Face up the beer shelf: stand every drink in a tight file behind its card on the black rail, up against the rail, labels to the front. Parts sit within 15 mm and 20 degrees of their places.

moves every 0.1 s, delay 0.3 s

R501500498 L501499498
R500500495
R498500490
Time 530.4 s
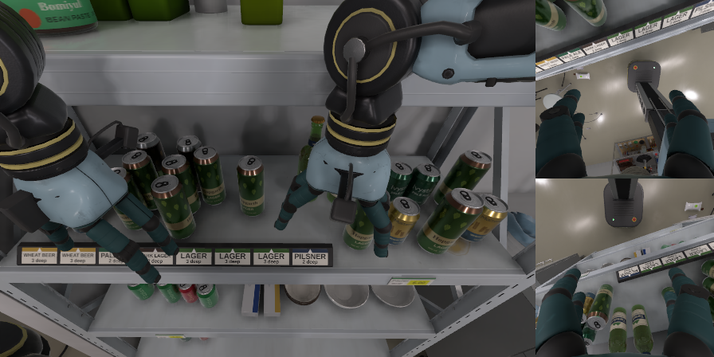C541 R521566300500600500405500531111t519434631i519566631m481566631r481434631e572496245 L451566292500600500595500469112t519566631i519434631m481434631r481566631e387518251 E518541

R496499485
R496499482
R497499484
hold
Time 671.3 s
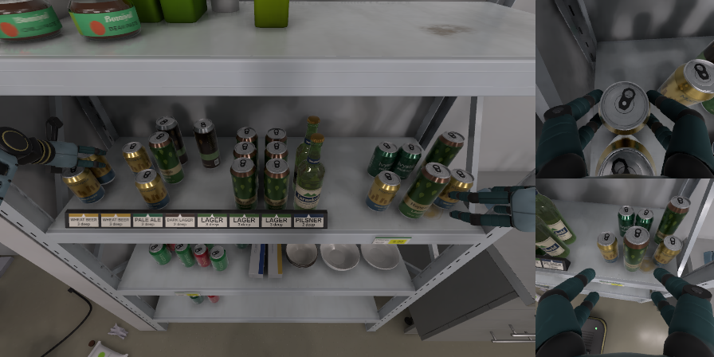C545 R600588320491571570599500514075t519454631i519546631m481546631r481455631e602608232 L367614384506572569600500491054t519535630i519465631m481464631r481536631e390579274 E500545

L516493515500483500500
L517498516501481500500
L514506513501484500500
L511513509501488500500
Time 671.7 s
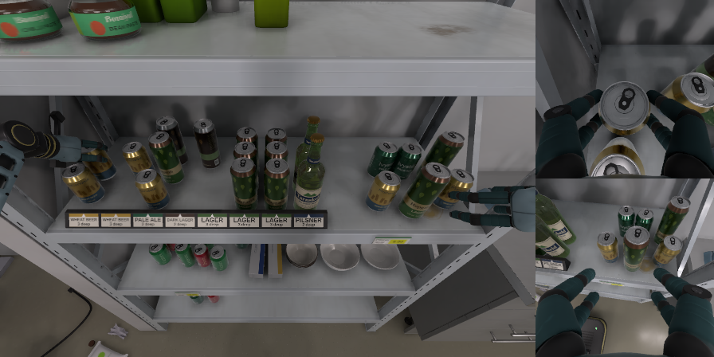C545 R600588320491571570599500514075t519454631i519546631m481546631r481455631e602608232 L368611387500572569600500500054t519535630i519465631m481464631r481535631e391579275 E500545

L507515504
L503514500
L501508498
hold
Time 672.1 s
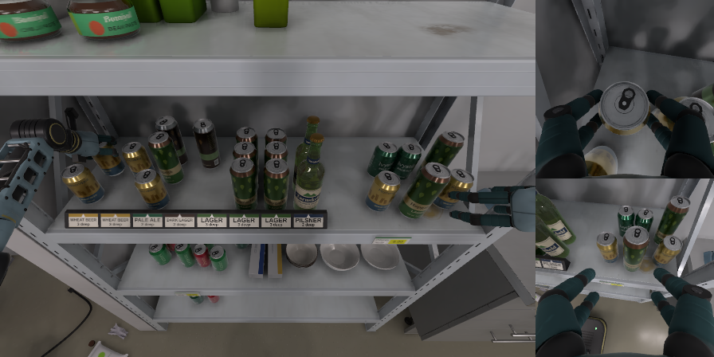C545 R600588320491571570599500514075t519454631i519546631m481546631r481455631e601608232 L373613392487572568598500519054t519535630i519465631m481464631r481535631e395580279 E500545

hold
hold
hold
hold
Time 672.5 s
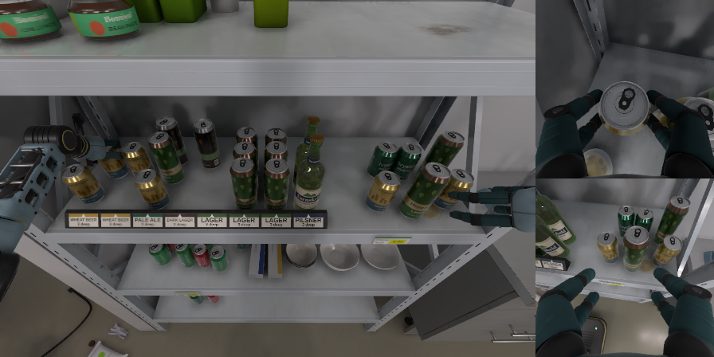C545 R600588320491571570599500514075t519454631i519546631m481546631r481455631e601608232 L373617393485572568598500522054t519535630i519465631m481464631r481535631e396581280 E500545

hold
L500500498500499500500e506505504
Le511510505
Le515512506
L500500499500500500500e516511507
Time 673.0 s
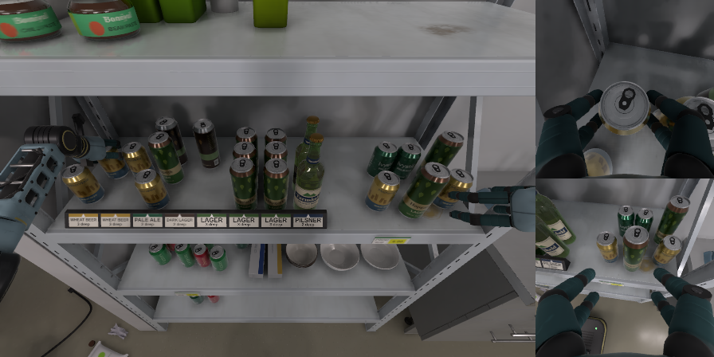C545 R600588320491571570599500514075t519454631i519546631m481546631r481455631e601608233 L373617393485572568598500521054t519535630i519465631m481464631r481535631e396581280 E500545

L500501498e513509506
Le508505504
hold
hold
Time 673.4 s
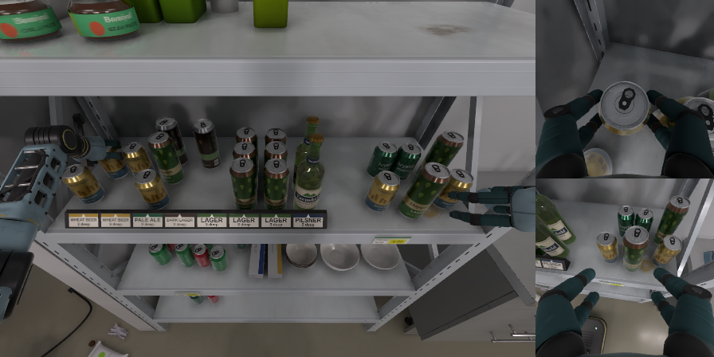C545 R600588320491571570599500514075t519454631i519546631m481546631r481455631e601608232 L373617393485572568598500522054t519535630i519465631m481464631r481535631e400585281 E500545

hold
Lt500490499i500516497m500517497r500484497
L500500499t500497500i500506500m500506500r500494500
Lt500501500i500499500m500499500r500501500
L500499499t500503500i500497500m500497500r500503500
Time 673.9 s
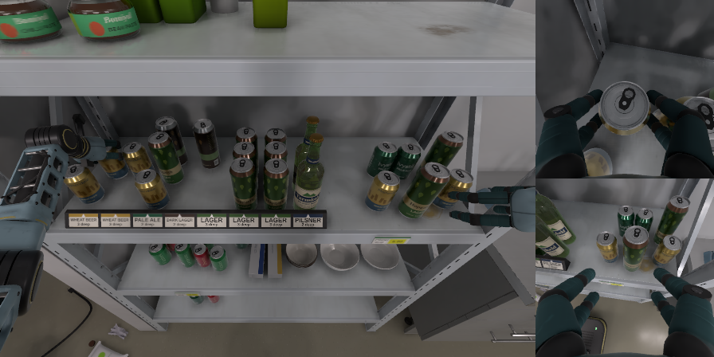C545 R600588320491571570599500514075t519454631i519546631m481546631r481455631e601608233 L373617393485572568598500522054t519535630i519465631m481464631r481535631e402586281 E500545

Lt500505500i500495500m500495500r500505500
L499497498t500506500i500493500m500493500r500506500
L499492497t500505500i500495500m500496500r500506500
L500485496501500500500t500502501r500506500
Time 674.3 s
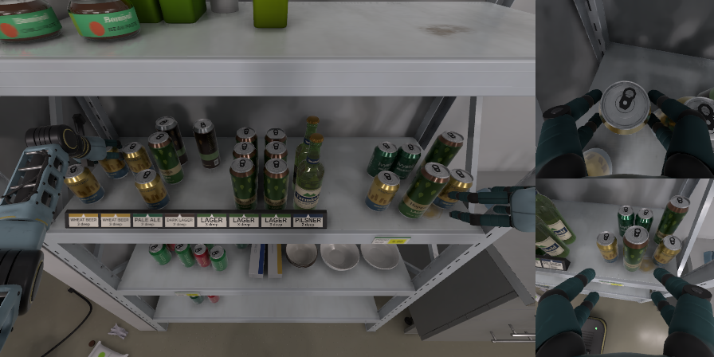C545 R600588320491571570599500514075t519454631i519546631m481546631r481455631e601608233 L373617393485572568598500522058t519537631i519463631m481462631r481538631e402586282 E500545

L501475494503500500500
L502466492504500501500t500499500r500503499
L503456486507500501500r500501499
L502450479509499502500r500498500
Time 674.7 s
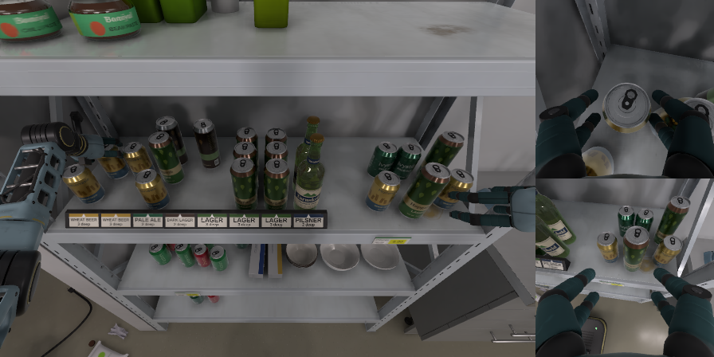C545 R600588320491571570599500514075t519454631i519546631m481546631r481455631e601608232 L373614392485571568598500522070t519543631i519457631m481457631r481543631e402586281 E500545

L501452466511499502500
L499458454510498502500e473511457
L498469443506497502500
L496480437501496501500
